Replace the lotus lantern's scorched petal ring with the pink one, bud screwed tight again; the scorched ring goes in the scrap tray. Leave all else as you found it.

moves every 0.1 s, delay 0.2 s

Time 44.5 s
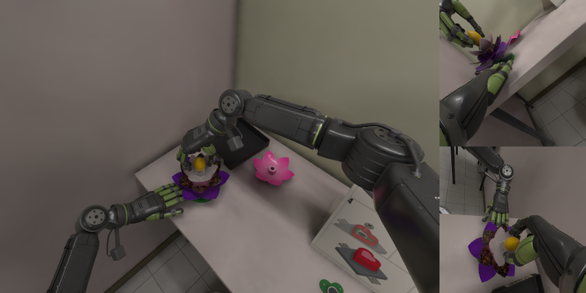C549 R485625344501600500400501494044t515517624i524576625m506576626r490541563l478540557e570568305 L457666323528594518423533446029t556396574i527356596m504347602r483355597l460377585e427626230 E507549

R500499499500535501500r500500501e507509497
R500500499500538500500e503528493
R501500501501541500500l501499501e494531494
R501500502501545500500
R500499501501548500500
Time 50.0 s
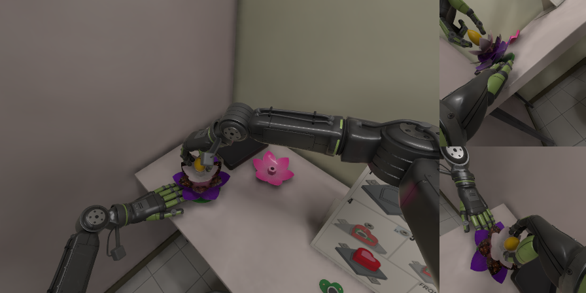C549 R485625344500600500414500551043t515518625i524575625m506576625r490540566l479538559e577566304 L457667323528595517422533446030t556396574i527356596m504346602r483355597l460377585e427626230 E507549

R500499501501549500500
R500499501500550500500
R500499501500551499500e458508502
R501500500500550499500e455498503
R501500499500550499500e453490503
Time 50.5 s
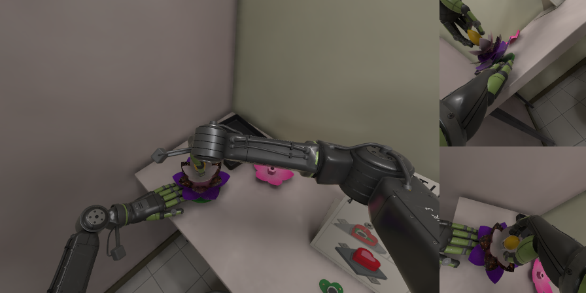C549 R485624344499600500482500598043t515518625i524575625m506576625r490540566l479539559e567577303 L457667323528595517422533446030t556396574i527356596m504347602r483355597l460377585e427626230 E507549

R501499500500550499500e452487501
R501499500500547499500t500506500i500496501m500496501e453485499
R501498499500538499500e462487497 Lm499520517
R501498499500527499500t500506499i500495500m500496500e472488497
R502499500500514500500t500505500i500498500m500494500
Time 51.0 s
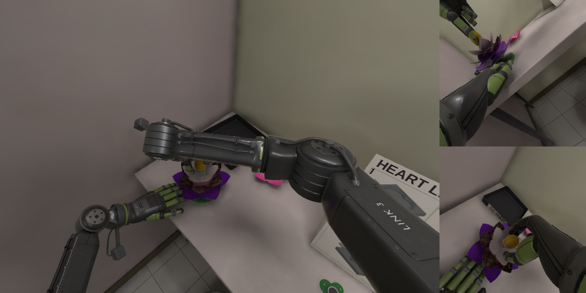C549 R486625344499600500567500574041t515519625i524575625m506575625r490540566l479539559e543573304 L457667323528594517422533446030t556396574i527356596m504347602r483355597l460377585e428626230 E507549

R501500500500504500500t501505499i499495499m500497499
Rt502517496i499489498m500491497r500501498l500500498
Rt503526491i498485496m500487495r500500497l501500497
R500499499500498500500t502521493i499488497m500490496
R500499500500489500500t501517495m500490497r500500497l501501497
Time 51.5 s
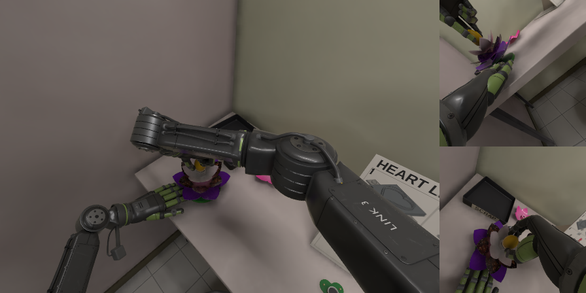C549 R486624344500600500584500555029t515526624i524570626m506570625r490540565l479539559e536570303 L457667323528595517422533446030t556396574i527356596m504347602r483355597l460377585e428626230 E507549

R501499500500477500500r500500497
R501499500500464501500t501515496i498489497m500491497l500500498 Lm499520518
R501499500499455501500t501514496r500500497l500500498
R500500500499452500500t501513497i499491498m500492498l500500498e544503503
R500500500499451500500i499491498r500501497l500501498e545511498
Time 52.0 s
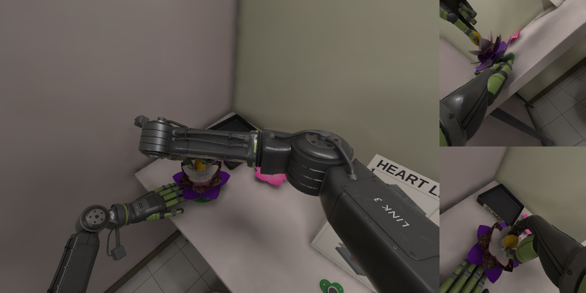C549 R486624344500600500561500579028t515527624i524570625m506570625r490540561l479540555e545569305 L457667323528594517423533446030t556396574i527356596m504347602r483355597l460377585e428626230 E507549

R500500499500450500500l500501498
R500500499500451501500t502516496i499491498m500492497 Lm500520517
R500500499499451501500t503518495i499490498m500491497r499501499l500501499e534489498
R499500499499452500500t503519495i499489498m500490497
R499500499500456501500r500501499
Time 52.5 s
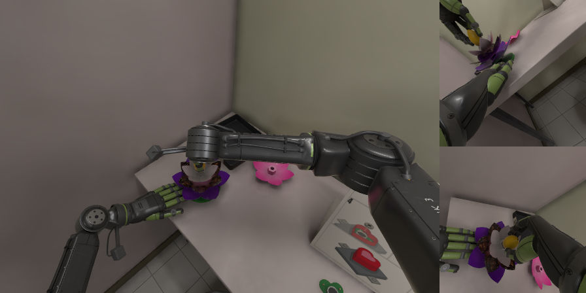C549 R486624344500600500466500594028t514527624i524569625m506569625r490541557l478541552e572569305 L457667323528594518423533446030t556396574i527356596m504347602r483355597l460377585e427626230 E507549

R499500499499460501500t503518495i498490498m500491497r500501499 Lm499520517
R499500499499463500500t504516496i498492498m500492498
R499500499500464501500t504515496i499493498m500493498r500501499
R499500499500464501500t504514496m500494498
R499500498499463500500t503513497i499494499
